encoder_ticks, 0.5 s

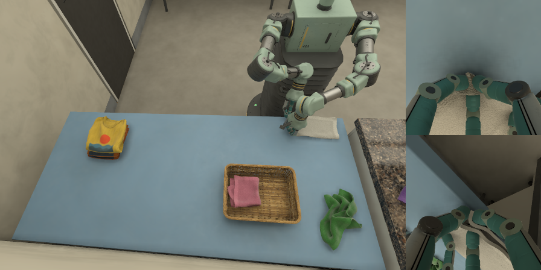R joints 97 20 -120 138 -164 108 165, 413 -110 814, 51 -11 -86, -20 95 -24, 14, tips 0 -13 150, 5 4 148, -23 12 147. L joints 93 -9 -107 59 -104 93 -81, 519 -112 816, -5 0 -100, -49 -87 3, 5, tips 0 6 145, 7 -8 147, -13 -8 142. Torso joints 280. Base. Camera 1140 -461 1835, -49 -10 -87, -8 99 -7
3157,2272,682,3620,186,3277,3928,14,0,-13,150,5,4,148,-23,12,147,3103,1941,833,2724,869,3103,1128,5,0,6,145,7,-8,147,-13,-8,142,280,0,0,2048

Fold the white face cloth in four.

3146,2277,682,3614,185,3262,3926,4,0,7,141,-11,-6,138,-7,5,141,3100,1940,832,2719,869,3102,1124,31,0,-22,123,-29,17,109,14,8,121,279,0,0,2048
